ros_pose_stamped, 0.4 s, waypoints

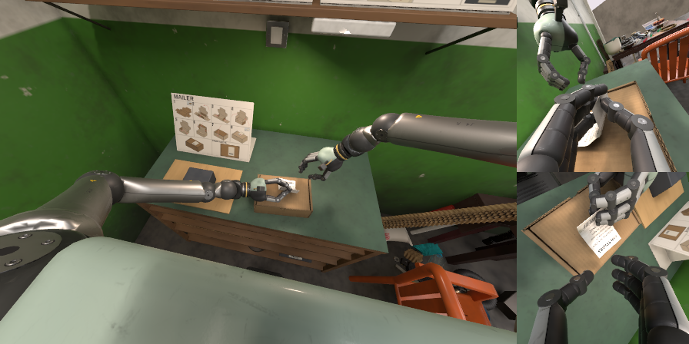R 565 -102 961, -1 52 -86, 50 74 44, 26, tips 0 -23 144, 23 21 147, 0 21 146, -23 22 146. L 482 -27 929, 26 -96 -12, -84 -16 -52, 0, tips 0 5 144, 23 -3 145, 0 -9 148, -23 -2 146. Base. Head 11 54. Camera 126 14 1532, 57 12 -81, 20 -98 0
right_pose: {position: {x: 0.5647, y: -0.1024, z: 0.9611}, orientation: {x: -0.250, y: -0.931, z: -0.257, w: 0.075}}
right_gripper: {position: 0.0262}
right_thumb: {thumb_x: 0.0000, thumb_y: -0.0229, thumb_z: 0.1445}
right_index: {index_x: 0.0230, index_y: 0.0211, index_z: 0.1465}
right_middle: {middle_x: 0.0000, middle_y: 0.0211, middle_z: 0.1463}
right_ring: {ring_x: -0.0230, ring_y: 0.0216, ring_z: 0.1465}
left_pose: {position: {x: 0.4822, y: -0.0268, z: 0.9294}, orientation: {x: 0.446, y: -0.601, z: 0.616, w: 0.244}}
left_gripper: {position: 0.0000}
left_thumb: {thumb_x: 0.0000, thumb_y: 0.0051, thumb_z: 0.1439}
left_index: {index_x: 0.0230, index_y: -0.0026, index_z: 0.1452}
left_middle: {middle_x: 0.0000, middle_y: -0.0094, middle_z: 0.1478}
left_ring: {ring_x: -0.0230, ring_y: -0.0024, ring_z: 0.1457}
base: {forward: 0.0000, left: 0.0000, turn_left: 0.000}
head: {pan: 0.200, tilt: 0.949}

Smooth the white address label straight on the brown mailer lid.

right_pose: {position: {x: 0.5567, y: -0.0632, z: 0.9511}, orientation: {x: -0.250, y: -0.931, z: -0.257, w: 0.075}}
right_gripper: {position: 0.0255}
right_thumb: {thumb_x: 0.0000, thumb_y: -0.0230, thumb_z: 0.1442}
right_index: {index_x: 0.0230, index_y: 0.0210, index_z: 0.1465}
right_middle: {middle_x: 0.0000, middle_y: 0.0210, middle_z: 0.1464}
right_ring: {ring_x: -0.0230, ring_y: 0.0214, ring_z: 0.1464}
left_thumb: {thumb_x: 0.0000, thumb_y: 0.0011, thumb_z: 0.1414}
left_index: {index_x: 0.0230, index_y: -0.0025, index_z: 0.1452}
left_middle: {middle_x: 0.0000, middle_y: -0.0029, middle_z: 0.1449}
left_ring: {ring_x: -0.0230, ring_y: -0.0003, ring_z: 0.1449}
base: {forward: 0.0005, left: 0.0000, turn_left: 0.000}
